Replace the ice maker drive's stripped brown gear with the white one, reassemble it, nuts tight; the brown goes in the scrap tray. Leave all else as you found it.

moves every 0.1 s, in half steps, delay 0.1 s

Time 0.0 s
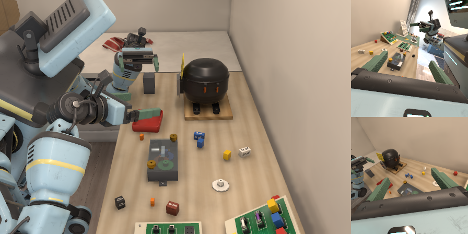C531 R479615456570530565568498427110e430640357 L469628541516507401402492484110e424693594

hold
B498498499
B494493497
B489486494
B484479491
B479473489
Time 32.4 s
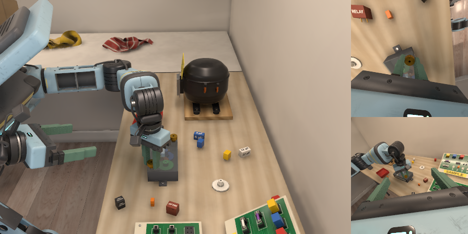C531 R447615417576530558561498421110e389640322 L481670462500600500413500550024e450630531

L501500497500398500500
L503500496500400500500
L503500496500398500500
L504500498502398499500
L504500498502398499500
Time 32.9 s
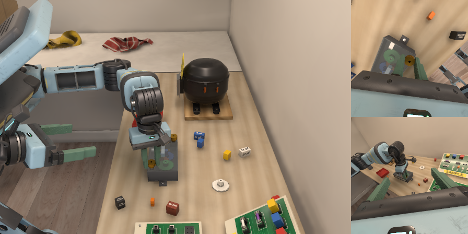C531 R447615417576529558561498421110e389640322 L481670462500600500409500458024e450629531

L504500498499398498500
L504500498499398498500
L504500498500400500500
L504500498502398499500
L504500498502398499500e500494500
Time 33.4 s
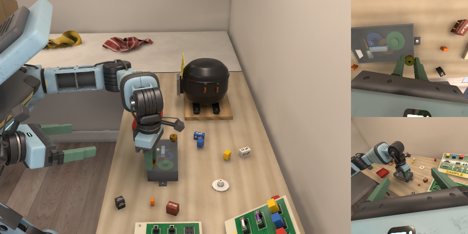C531 R447615417576530558561498421110e389640322 L481670462500600500482500402024e450630531

L503498501499396498500
L503496501499394498500
L503494501500390500500
L503494501501396502500
L502496499502436499500
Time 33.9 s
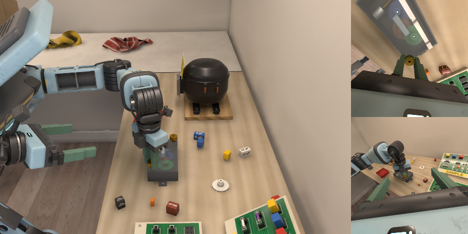C531 R447615417576530558561498421110e389640322 L481670462500600500565500424024e450629531

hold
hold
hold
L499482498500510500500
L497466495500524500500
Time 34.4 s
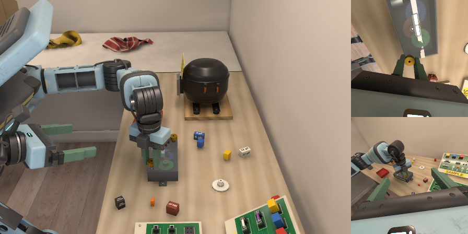C531 R447615417576530558561498421110e389640322 L481669462500600500589500454024e450629531

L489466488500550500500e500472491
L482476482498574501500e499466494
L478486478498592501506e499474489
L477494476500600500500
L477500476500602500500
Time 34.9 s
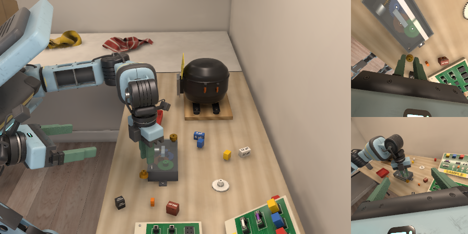C531 R447616417576530558561498421110e389640322 L479662459500600500561500421021e450622529

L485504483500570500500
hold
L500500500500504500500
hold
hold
